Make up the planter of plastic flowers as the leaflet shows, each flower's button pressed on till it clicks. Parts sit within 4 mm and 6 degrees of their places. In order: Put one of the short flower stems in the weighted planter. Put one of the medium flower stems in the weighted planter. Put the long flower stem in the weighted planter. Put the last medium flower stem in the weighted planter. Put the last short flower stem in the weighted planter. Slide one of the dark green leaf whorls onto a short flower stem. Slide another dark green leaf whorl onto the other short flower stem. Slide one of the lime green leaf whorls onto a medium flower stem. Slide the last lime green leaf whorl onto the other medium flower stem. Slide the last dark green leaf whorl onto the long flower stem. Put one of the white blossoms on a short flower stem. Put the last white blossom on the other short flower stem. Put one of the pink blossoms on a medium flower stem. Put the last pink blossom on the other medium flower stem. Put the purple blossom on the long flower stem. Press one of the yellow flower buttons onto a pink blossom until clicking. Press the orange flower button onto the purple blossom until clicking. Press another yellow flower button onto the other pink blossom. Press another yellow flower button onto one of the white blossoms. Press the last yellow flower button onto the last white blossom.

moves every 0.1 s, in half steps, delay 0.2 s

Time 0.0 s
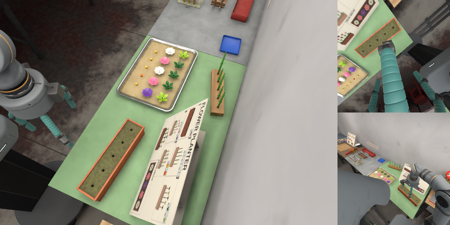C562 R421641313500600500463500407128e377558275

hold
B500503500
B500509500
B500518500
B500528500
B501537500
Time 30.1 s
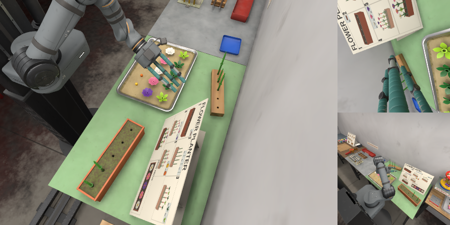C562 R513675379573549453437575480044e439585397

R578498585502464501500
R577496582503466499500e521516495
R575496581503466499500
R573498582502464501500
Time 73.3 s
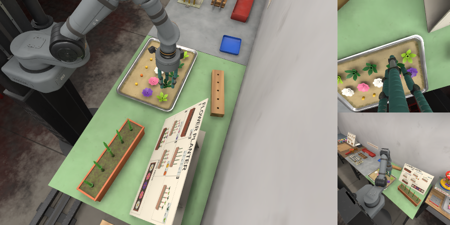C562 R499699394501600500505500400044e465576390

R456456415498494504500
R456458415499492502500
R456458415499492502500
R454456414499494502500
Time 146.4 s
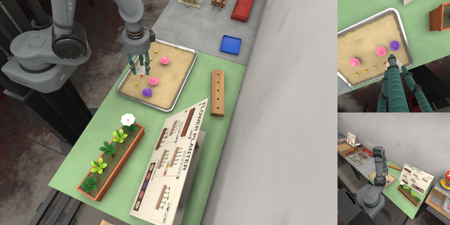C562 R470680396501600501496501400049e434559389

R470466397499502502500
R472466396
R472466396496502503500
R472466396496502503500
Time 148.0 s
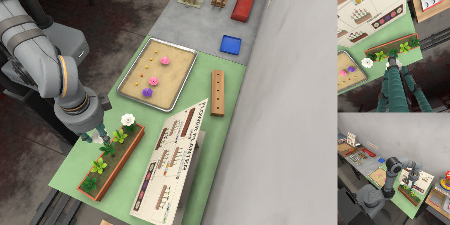C562 R444654306500600501491501400049e408558346

R472528396498502499500
R473534403
R480544425496502498500
R487548446
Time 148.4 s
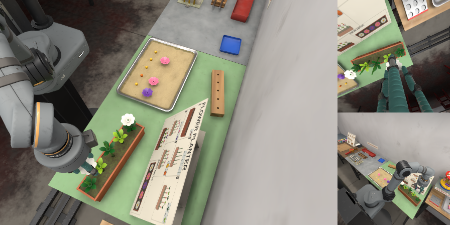C562 R438660284500600502490502401049e409564329

R496540473
R500526491
R502514501
hold
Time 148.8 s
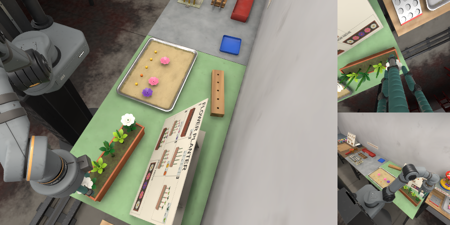C562 R436668276500600500489500401049e410568322

hold
hold
hold
hold
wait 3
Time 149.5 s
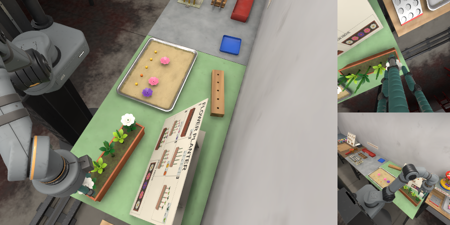C562 R436669276500600500489500401049e411568322

R494502508
R487506516
R482506522
R478508525
R485512517
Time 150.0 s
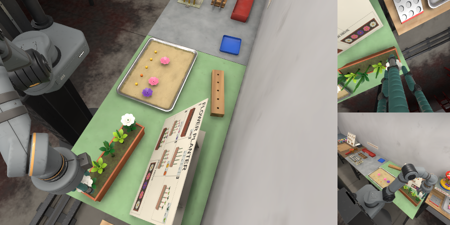C562 R434670279500600500489500401049e409566324

R494516508
R500520500
R500522500
R500520500
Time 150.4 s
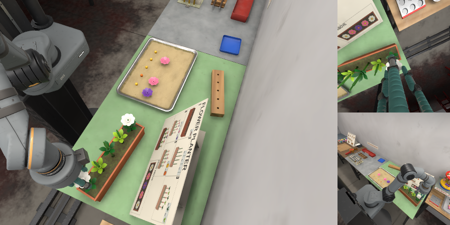C562 R432673282500600500489500401049e408566325

R500514500
hold
R500502500
hold
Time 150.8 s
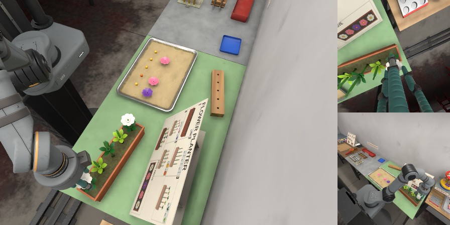C562 R432676282500600500489500401049e409567323

hold
R500502500500500500511
hold
hold
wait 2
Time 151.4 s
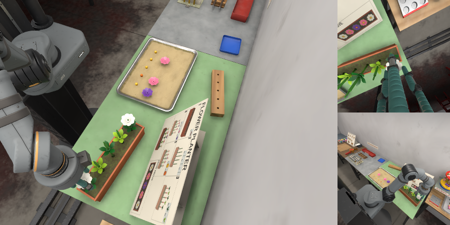C562 R432676282500600500489500401055e409567323

hold
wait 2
R500486500
R501470503
R506446514
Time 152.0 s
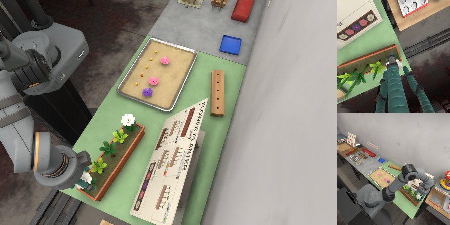C562 R432676282500600500489500401060e409567323

R513432531
R524436555502498501500
R531450576502496501500
R535464590502496501500
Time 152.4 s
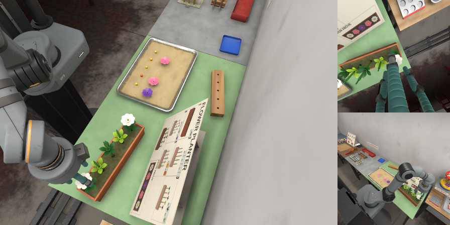C562 R433666285501600500489500401060e407563330

R539476596502496501500
R541488600502494501500
R541498600502494501500
R539510599502496501500
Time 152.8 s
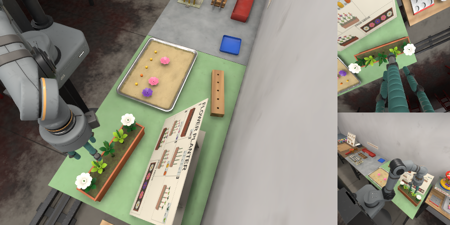C562 R440657303501600500492500400060e406558345

R539520599502496501500
R539528596502496501500
R539532594503494499500
R539536592503494499500
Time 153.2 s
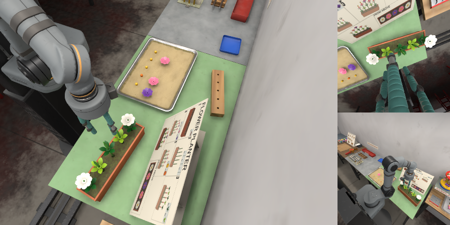C562 R450660327500600499496499400060e409557359

R537538591
R536542592502496501500
R537542591501494498500
R535544590501496498500
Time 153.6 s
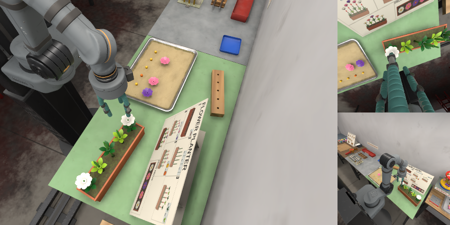C562 R458668347500600500499500400060e418557365

R535544590501496498500
R536546588503496499500
R536546588503496499500
R536548588501496498500
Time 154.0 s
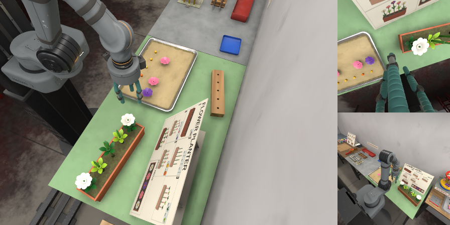C562 R465676364500600499502499400060e427558372

R536548588501494498500
R536548588
R537548586501496498500
R536548583501496498500
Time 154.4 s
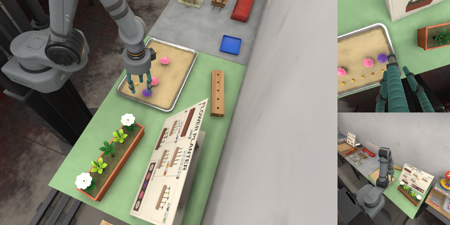C562 R474688386499600500506500400060e447564386

R535548581501496498500
R530544569501496498500
R523540552
R514530530504498497500
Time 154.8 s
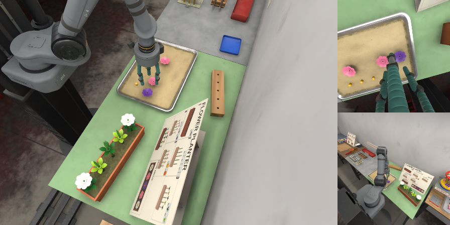C562 R480698402499600499508499400060e458570397

R507520513
R502510501
R500504500
hold
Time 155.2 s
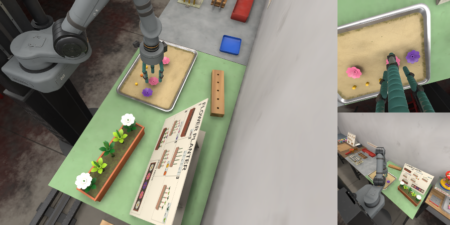C562 R484705410500600500510500400060e464576404

hold
hold
hold
hold
R500508500
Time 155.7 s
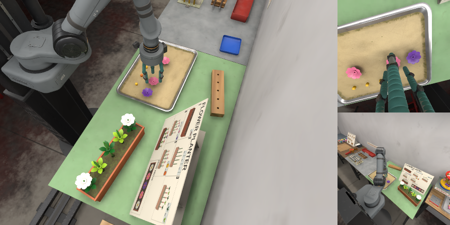C562 R484706410500600501510501400060e464576404

R500516500
R502524501500498500500
R502526501
R500522500
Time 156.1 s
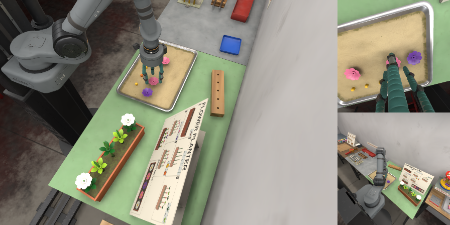C562 R484708410500600501510501400060e465577404

R500514500
hold
hold
hold
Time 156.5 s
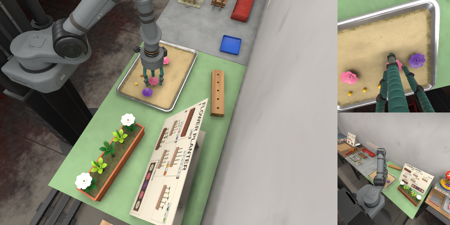C562 R484712410500600501510501401060e469581405

R500500500500500500484
hold
hold
hold
hold
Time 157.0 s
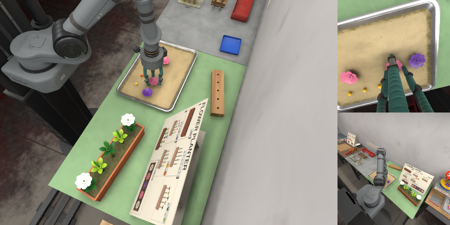C562 R484712410500600501510501401050e469581405

hold
R500500500500500500492
hold
hold
hold
